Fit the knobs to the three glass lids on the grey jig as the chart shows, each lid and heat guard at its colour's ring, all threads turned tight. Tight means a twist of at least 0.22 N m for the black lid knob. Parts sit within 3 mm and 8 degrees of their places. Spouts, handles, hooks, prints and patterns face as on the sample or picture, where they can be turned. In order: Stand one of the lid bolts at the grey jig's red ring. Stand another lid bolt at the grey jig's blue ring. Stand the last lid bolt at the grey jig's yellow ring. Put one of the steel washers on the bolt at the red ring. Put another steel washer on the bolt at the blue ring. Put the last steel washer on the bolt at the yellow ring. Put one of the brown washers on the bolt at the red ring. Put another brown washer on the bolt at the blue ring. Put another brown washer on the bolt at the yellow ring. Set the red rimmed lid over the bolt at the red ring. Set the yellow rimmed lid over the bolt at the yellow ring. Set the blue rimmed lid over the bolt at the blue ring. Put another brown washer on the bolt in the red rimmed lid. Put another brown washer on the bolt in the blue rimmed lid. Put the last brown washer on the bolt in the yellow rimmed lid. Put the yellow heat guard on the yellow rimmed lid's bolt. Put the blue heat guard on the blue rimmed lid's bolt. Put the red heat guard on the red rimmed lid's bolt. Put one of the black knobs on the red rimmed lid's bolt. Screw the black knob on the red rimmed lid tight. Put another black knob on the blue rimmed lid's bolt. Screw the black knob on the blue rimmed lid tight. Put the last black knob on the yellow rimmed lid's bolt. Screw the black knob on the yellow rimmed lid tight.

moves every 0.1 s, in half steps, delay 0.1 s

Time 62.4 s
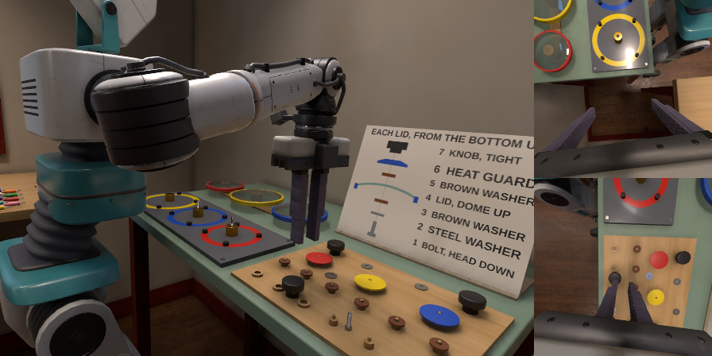C511 R520553387499600500582501557024e472502333 L388545565512598487427500432128e310496553

R547500415498464498500e481498492
R547502415500464498500
R537518431500470500500
R523542458498480500500
R512548481498490498500
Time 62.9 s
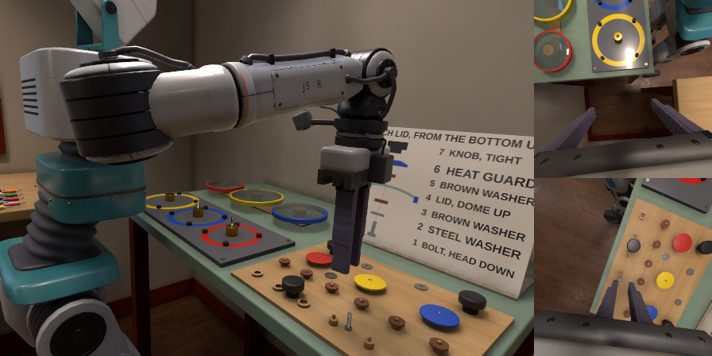C511 R533555364499600500559500581024e467500331 L388545565512598487427500432128e310496553

R504534494
R500516500
R500506502
hold
hold
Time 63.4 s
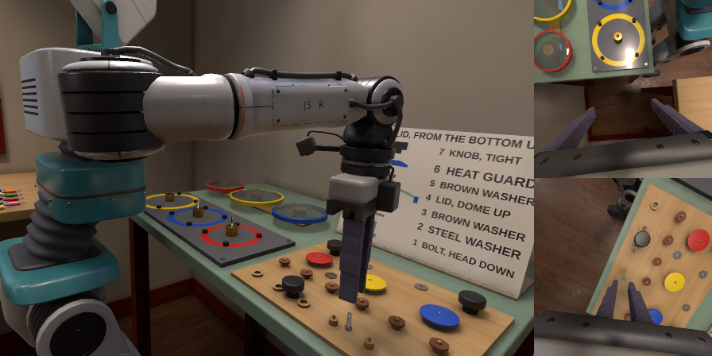C511 R534562363500600500557500582024e466500331 L388545565512598487427500432128e310496553

R500520500500498500500
R502538502e500504500
R502542502e498510500
R502536502
R500530500500498500500
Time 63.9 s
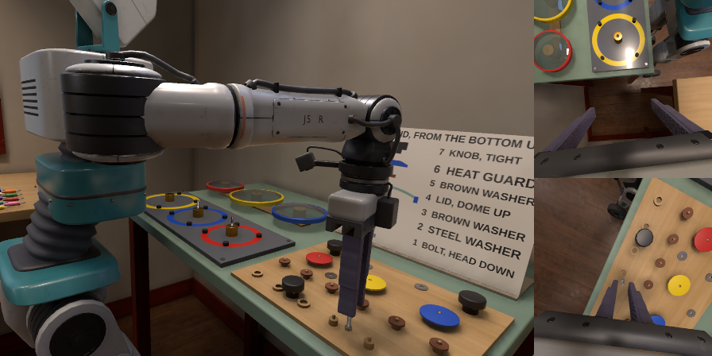C511 R534569363500600500556501583024e466501331 L388545565512598487427500432128e310496553

R500526500
R500514500
hold
hold
R500500500500500500483
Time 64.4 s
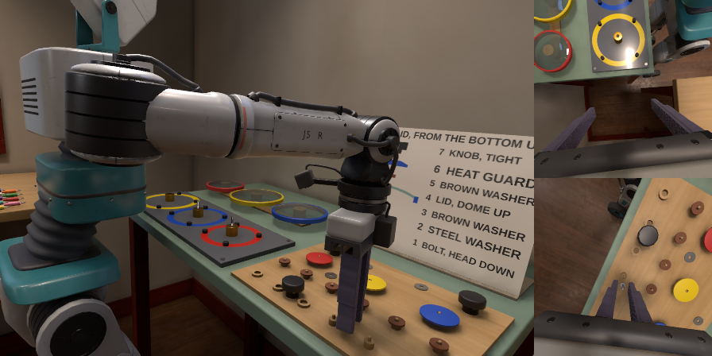C511 R534574363500600500555501583024e466501331 L388545565512598487427500432128e310496553

hold
hold
hold
hold
R502500500500500500497
hold
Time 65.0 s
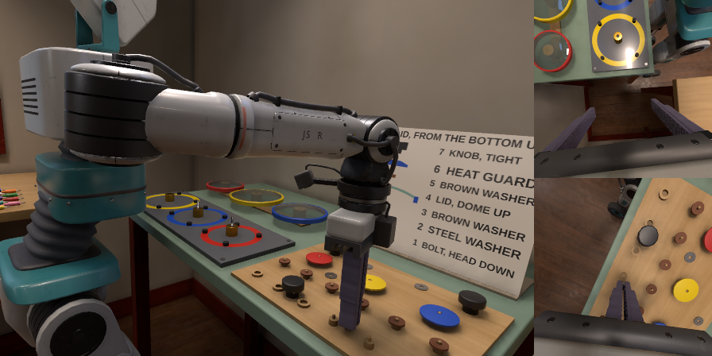C511 R534574363500600500555501583004e466501331 L388545565512598487427500432128e310496553

hold
R500500502500500500508
hold
R500500500
hold
hold
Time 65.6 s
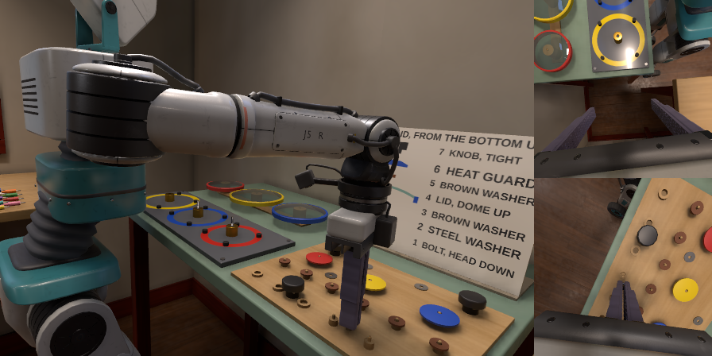C511 R534574363500600499555501583004e467501331 L388545565512598487427500432128e310496553

hold
hold
R498486500
R498468500
R500442500
R498422504500502500500
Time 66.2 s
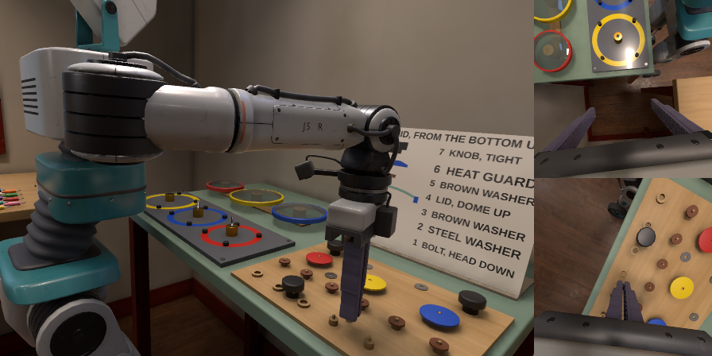C511 R534569363500600500555500583005e466501331 L388545565512598487427500432128e310496553

R488418523500508500500e508500503
R474426546500514500500e510494503
R463454569500522500500e510484503
R453484587500528502500
R449498594500528502500
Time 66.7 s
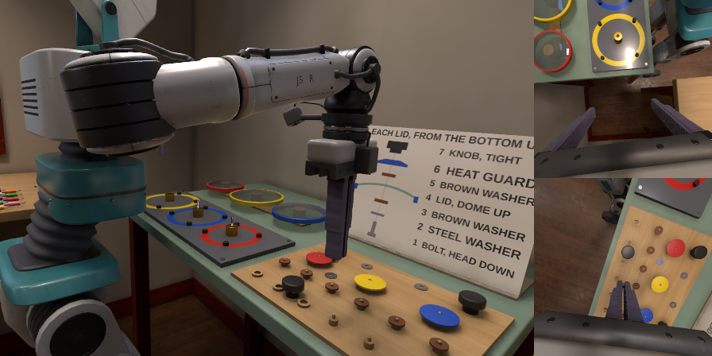C511 R528551374501600499566500575005e467499331 L388545565512598487427500432128e310496553

R449502594502528502500
R449502594502530502500
R449502594502530500500
R449502594502530500500e554500526
R451502594502530502500e565502537
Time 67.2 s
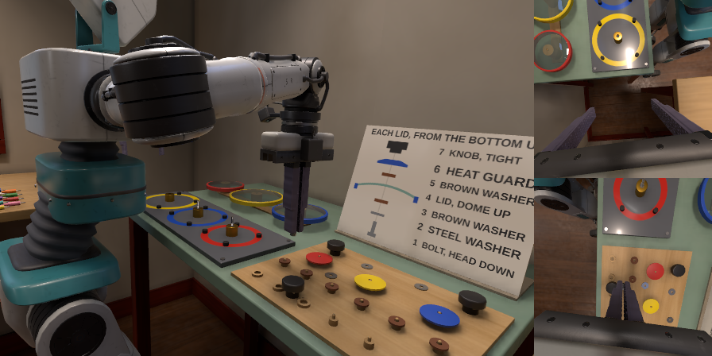C511 R513552400501600499584500555005e476496335 L388545565512599487427500432128e310496553

R451500594502530502500e571500548
R449500592502530500500
R449500592502530500500
R447502594502530502500
R445502592502530502500e575492594
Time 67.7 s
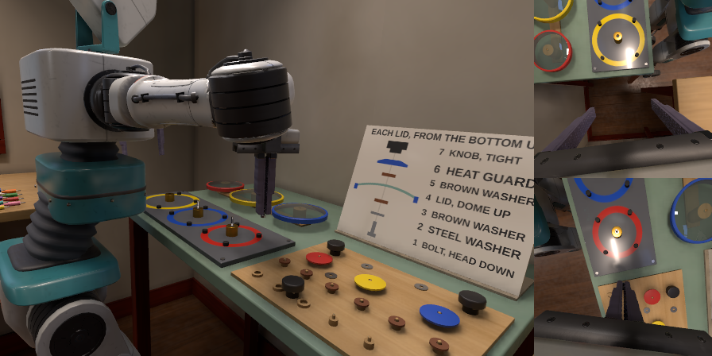C511 R498552428500600499596500527005e501496355 L388545565512599487427500432128e310496553

R445500590502530500500e568488604
R443500588502530500500e560486611
R439502588502532502500e551488616
R437500585500532502500e540486627
R435500583500530500500
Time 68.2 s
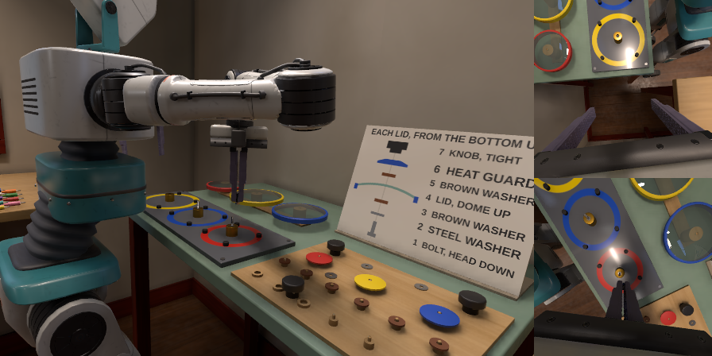C511 R482552452500600499600500498005e517492387 L388545565512599487427500432128e310496553

R433500583502530500500
R433500585502530500500
R433500583502530500500
R433500583502530502500e481486615
R433502583502530502500e471488610
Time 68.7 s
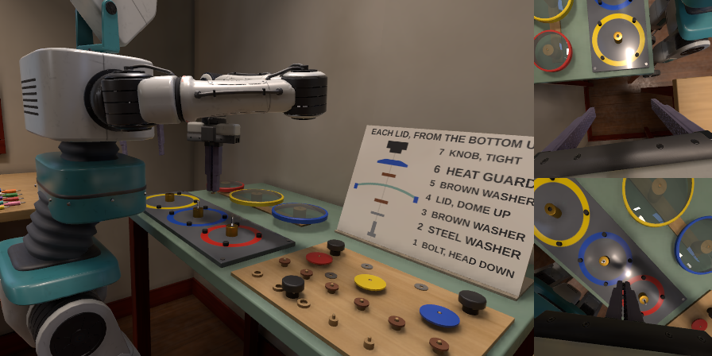C511 R465552473500600499596500473005e517490416 L388545565512599487427500432128e310496553

R433502583502528500500e464488606
R433500583502528500500
R433500583502530500500
R433500583502530500500
R433500583502530500500
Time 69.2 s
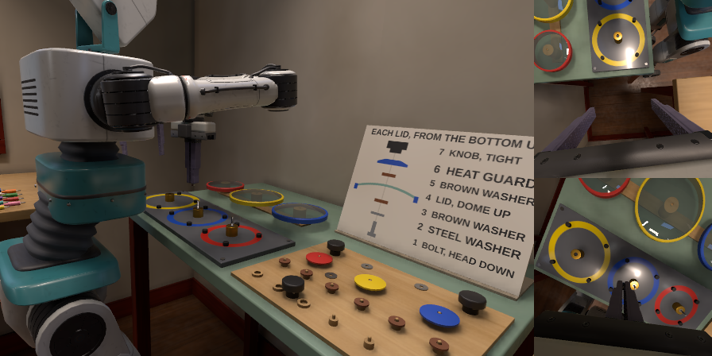C511 R445553498500600499584499445005e503487451 L388545565512599487427500432128e310496553

R435500583502530500500
R435500583502528500500
R436504581504528502500
R442512574504526500500
R462526551502518500500
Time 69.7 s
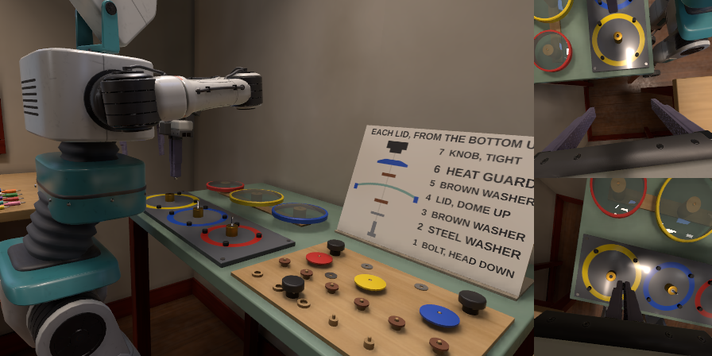C511 R428553518500600499568500427005e486487467 L388545565512599487427500432128e310496553

R484536525502508500500
R497526508
hold
hold
R500500500
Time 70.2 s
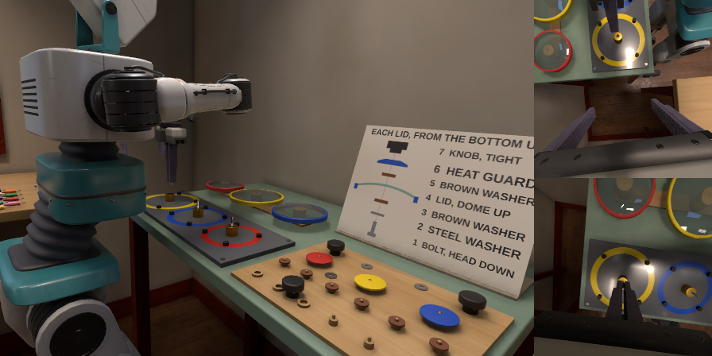C511 R425559523500600500563500423005e480490471 L388545565512598487427500432128e310496553

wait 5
R496518496
R492534493
R492536495
R496530498
R498522500
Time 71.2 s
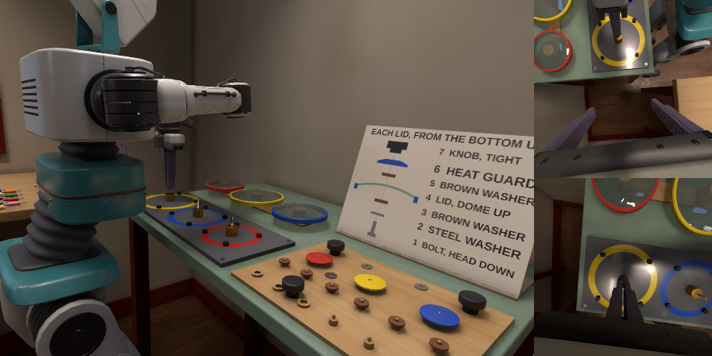C511 R423565522500600500563500423005e479494472 L388545565512598487427500432128e310496553

R500514500
hold
hold
hold
R500502500500502500519
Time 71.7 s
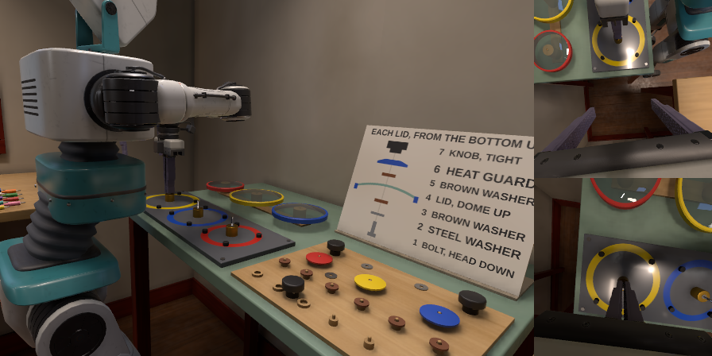C511 R423568522500600500564500423005e479495472 L388545565512598487427500432128e310496553

hold
hold
hold
hold
hold
R500486500
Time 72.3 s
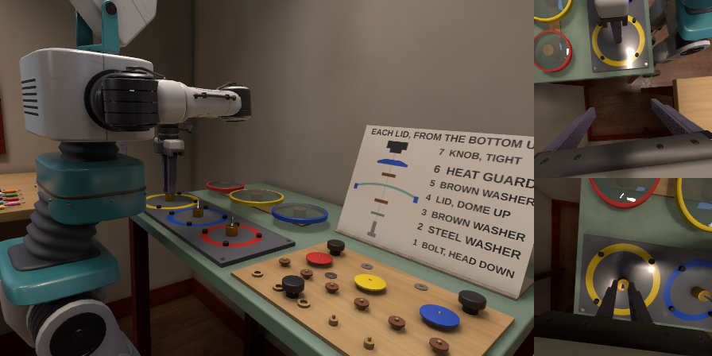C511 R423568522500600500563500422024e479495472 L388545565512598487427500432128e310496553

R500466500
R511444493500498500518
R526428480
R547438462
R567468443
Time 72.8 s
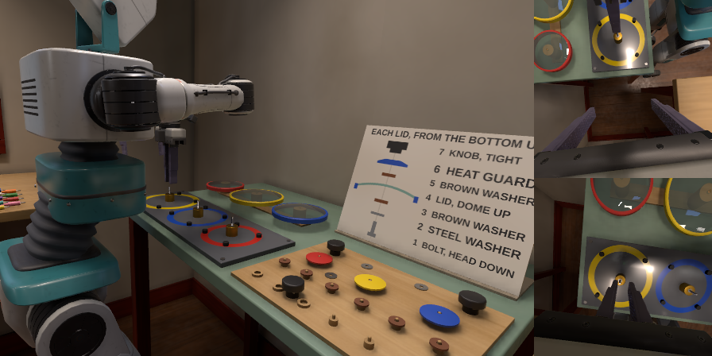C511 R426557520500600501564501423025e482490470 L388545565512598487427500432128e310496553

R579490434498498500500
R584498430498496500500e576498426
R586502430e573498417
R586502430498498500500
R584502428
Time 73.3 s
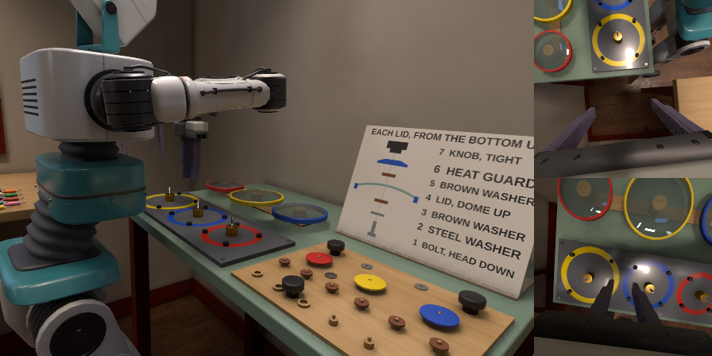C511 R449552501500600501565501424042e506488446 L388545565512598487427500432128e310496553

R584502428498498500500
R584500430498498500500
R584500430498496500500
R584500430
R584500430e516500393
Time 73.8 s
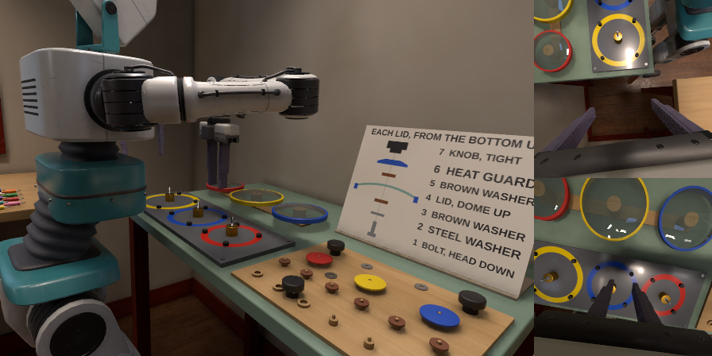C511 R472553481499600501567501426042e517491417 L388545565512598487427500432128e310496553

R584500430498498498500
R582500430
R583502432498498500500
R583500432498498500500
R584500430500498500500
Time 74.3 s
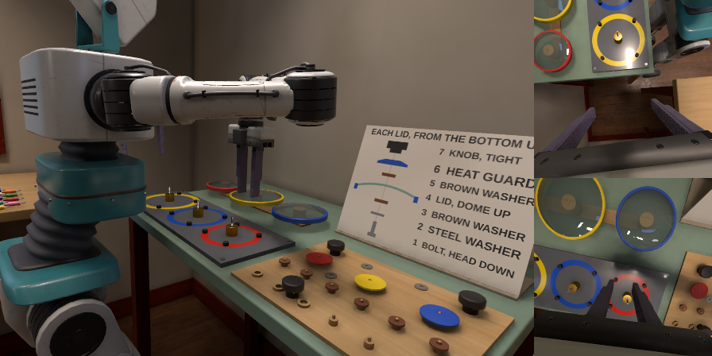C511 R493553464499600501568501427042e518493393 L388545565512598487427500432128e310496553

R584500430500498498500
R584500430498496498500
R583500432
R584500430
R584500430500498500500
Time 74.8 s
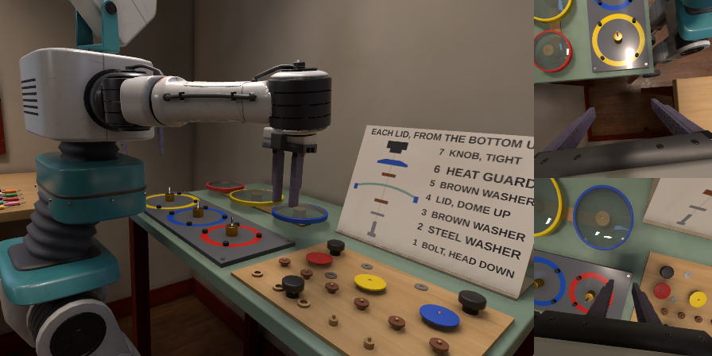C511 R516553445499600501570501429042e511495371 L388545565512598487427500432128e310496553

R584500430
R583500432498498498500
R583500432498496498500
R584500430
R584500430500498498500
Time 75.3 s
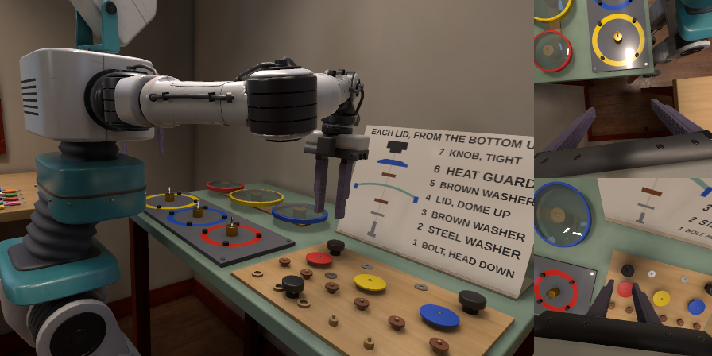C511 R541553424499600501572501430042e504496359 L388545565512598487427500432128e310496553

R584500430500498498500
R583500432498496498500
R585500432e509492513 Le502500500
R583502434
R581506434500498498500
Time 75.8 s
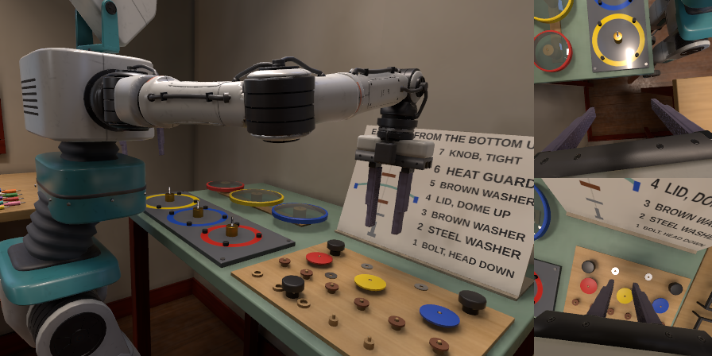C511 R562553407498600500573501432042e505496360 L388545565512598487427500432128e310496553

R564526449
R538550473
R517554493
R504538500
R500518502
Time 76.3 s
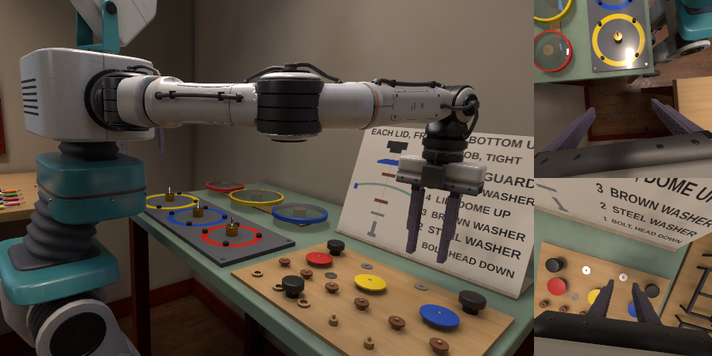C511 R576562396499600501574501433042e508497365 L388545565512598487427500432128e310496553

R500506500
hold
hold
hold
R500516502
R500534502
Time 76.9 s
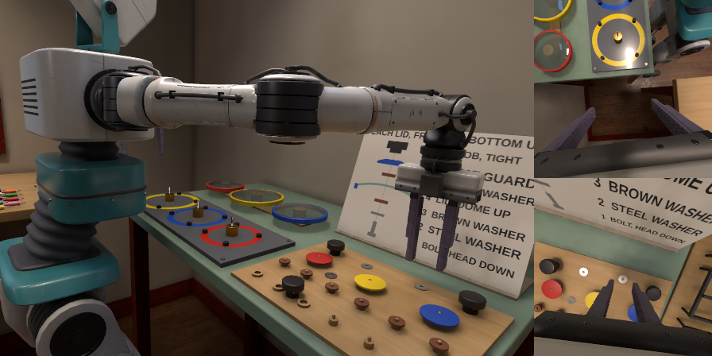C511 R576564396499600500574501432042e508498365 L388545565512598487427500432128e310496553

R502544502
R502548500
R500538500
R500524500
R500510500
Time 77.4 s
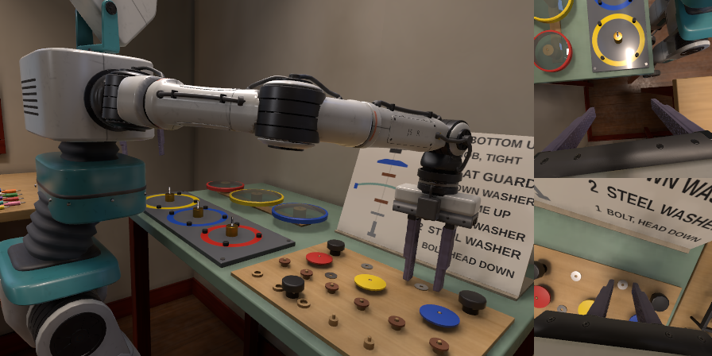C511 R576575396499600500574501432042e508500365 L388545565512598487427500432128e310496553

R500504500
R500502500500500500478
hold
hold
hold
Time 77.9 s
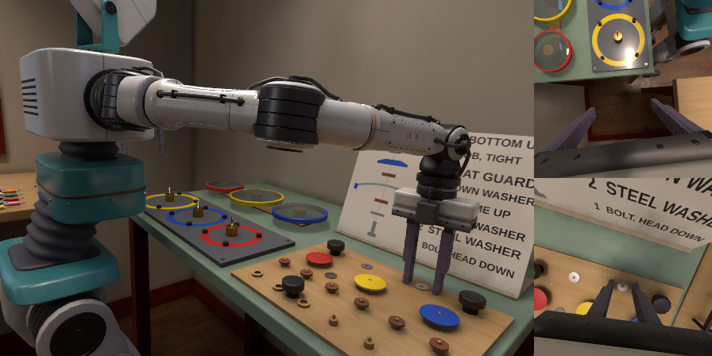C511 R576576396500600500574500432032e508500365 L388545565512598487427500432128e310496553

hold
hold
R500502500500498500496
hold
R500502500500500500500
hold
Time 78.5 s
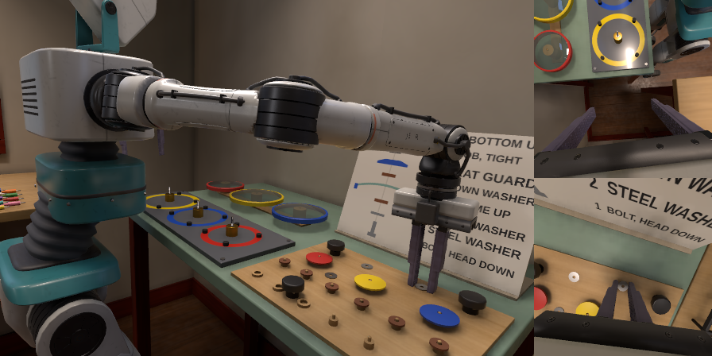C511 R576576396500600500574500433023e508500365 L388545565512598487427500432128e310496553

hold
R500488500
R500468500
R500438500
R496414502
R479408512
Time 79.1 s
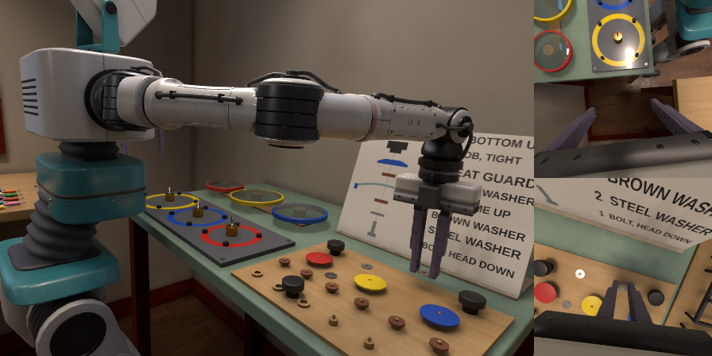C511 R576564396500600500574500433023e507498364 L388545565512599487427500432128e310496553

R458418525500498502500
R433450541500496502500
R414480551500494502500
R405498555500494502500
R403504557502496502500
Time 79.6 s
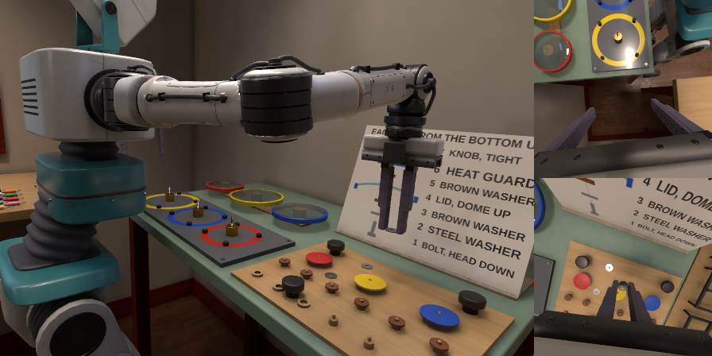C511 R560551405501600500576499435023e504496358 L388545565512599487427500432128e310496553

R403504559502496502500
R403504559502494502500
R405504559
R403504559500496504500
R403504559500494504500
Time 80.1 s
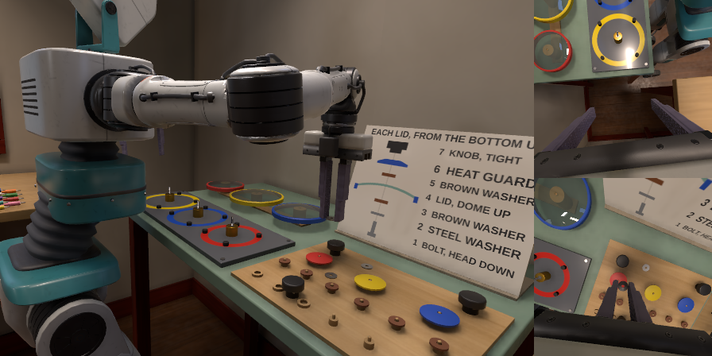C511 R534552421501600500579499438023e500496354 L388545565512599487427500432128e310496553

R403504559502494502500e515492519 Le500500500
R403504559502494502500
R405502559502494502500
R403504559
R405504559500496502500
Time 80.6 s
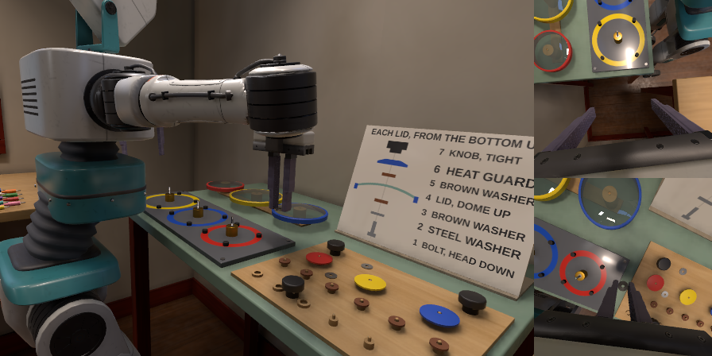C511 R505553438501600500582499443023e507495364 L388545565512599487427500432128e310496553

R405502559500494502500
R407502555502494502500e536490579
R426502544502496502500e527488568
R448502530e518492552
R473500516500498502500e510496527
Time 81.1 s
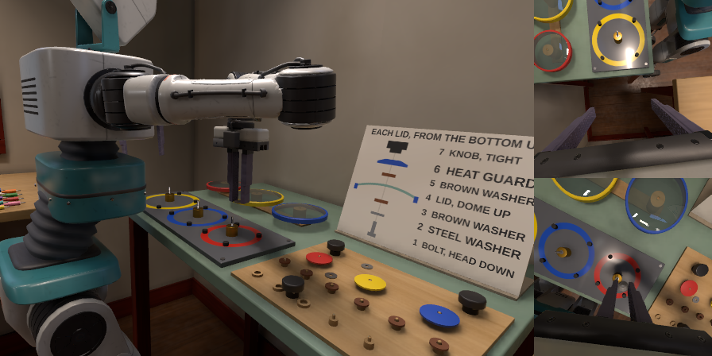C511 R485553450501600500584499446023e515493380 L388545565512599487427500432128e310495553

R492500505
hold
hold
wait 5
R498516498
R496534496
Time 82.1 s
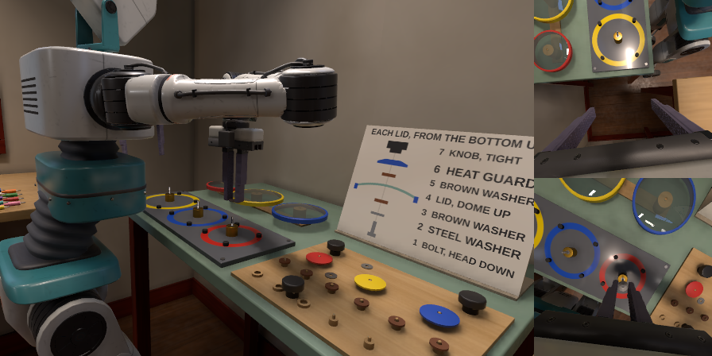C511 R483554451500600500585500447023e516493384 L388545565512598487427500432128e310495553

R498540496
R500538498
R500530498
R500520500
R500520500
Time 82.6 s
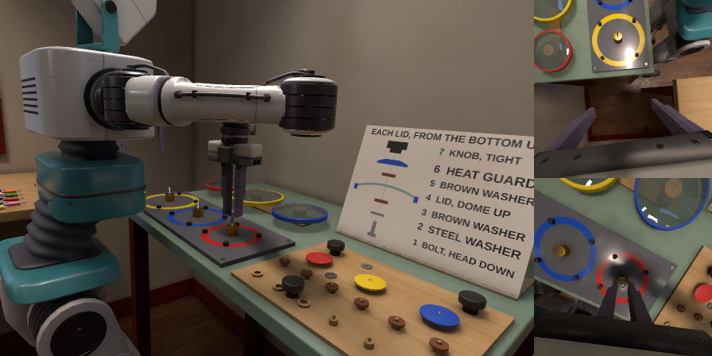C511 R482563450500600500585500447023e516496383 L388545565512598487427500432128e310495553

R500524500
R500524500
R500520500
R500510500
hold
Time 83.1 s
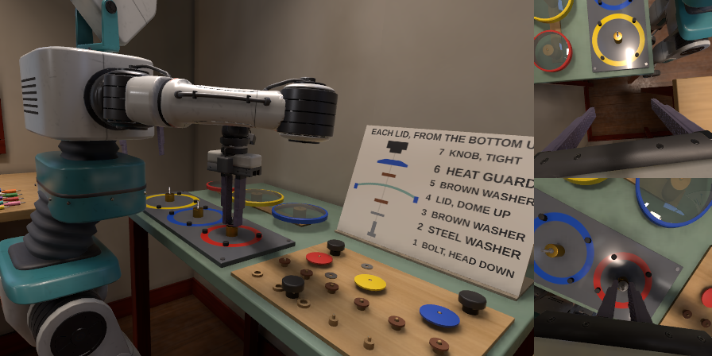C511 R482568450500600500585500447023e516499383 L388545565512598487427500432128e310495553

hold
R500500500500500500513
hold
hold
hold
R500494500
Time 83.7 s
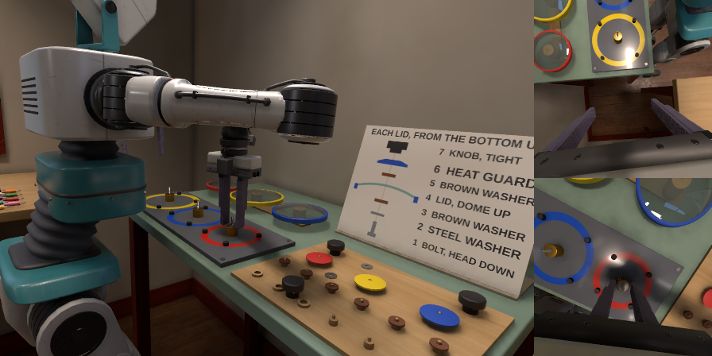C511 R482569450500600500585500447036e516499383 L388545565512598487427500432128e310495553

R500476500
R504454498500500500506
R515432493500502500500
R533428485
R560452471500504500500
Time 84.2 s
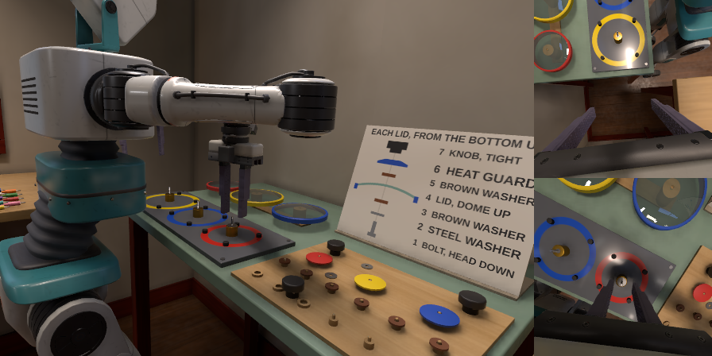C511 R484557449500600500584500446042e515494379 L388545565512598487427500432128e310495553

R583480460500506500500
R592496455500506500500
R594500455500506500500
R594500455498506500500
R592500455498506498500
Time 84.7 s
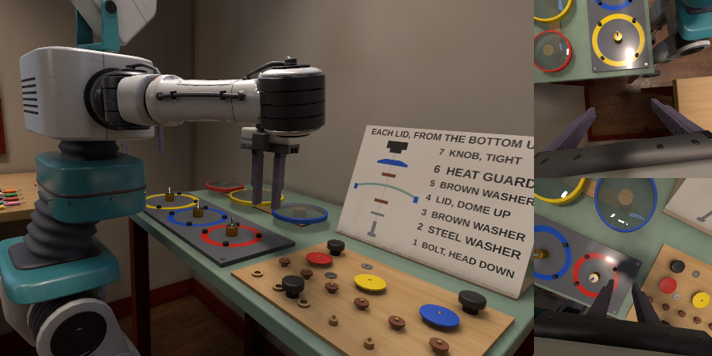C511 R505553440499600501582501442042e508495365 L388545565512598487427500432128e310495553

R592500457500506498500
R594500457500506498500
R594502455498506498500
R594502455498508498500
R592500457500508498500
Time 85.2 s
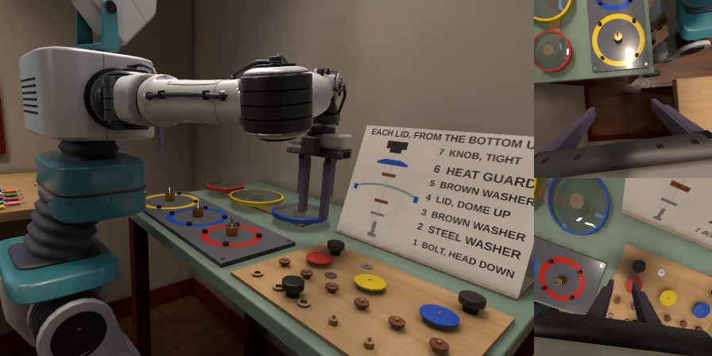C511 R533553426499600500578501437042e503496358 L388545565512598487427500432128e310495553

R591502459500506498500
R587510459498506498500
R575522466
R544544481500502498500
R516554495
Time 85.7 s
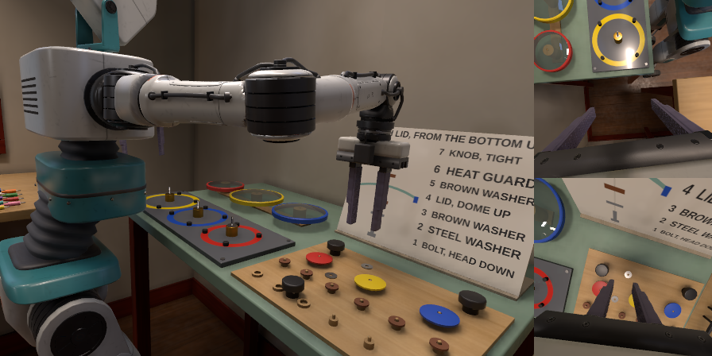C511 R554555416499600500574501433042e505497360 L388545565512598487427500432128e310495553

R504540500
R500522502
hold
hold
hold
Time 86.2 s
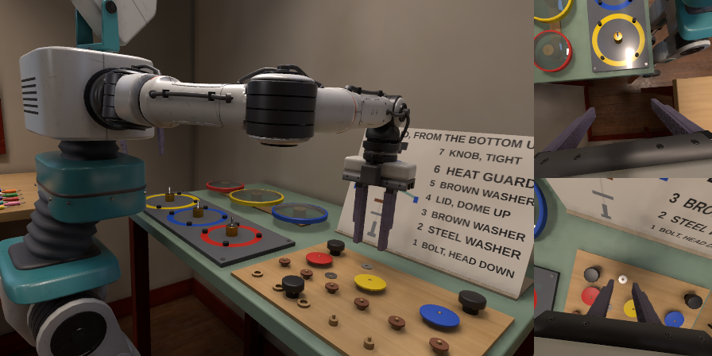C511 R556564415499600500574501433042e505498360 L388545565512598487427500432128e310495553

R500516502
R500532502
R500544502
R500548502
R500538502
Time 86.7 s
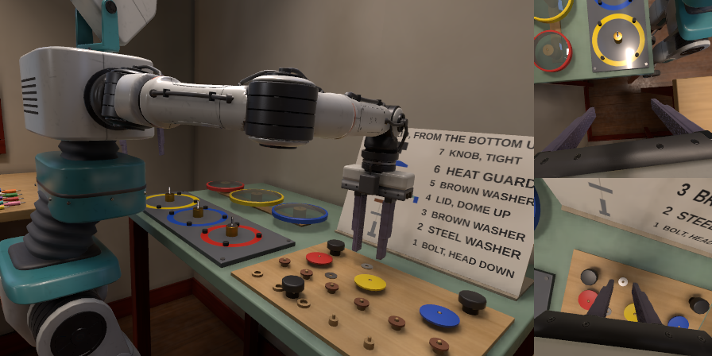C511 R556570415499600500574501433042e505499360 L388545565512598487427500432128e310495553

R500526500
hold
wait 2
R500502500500500500478
hold
hold
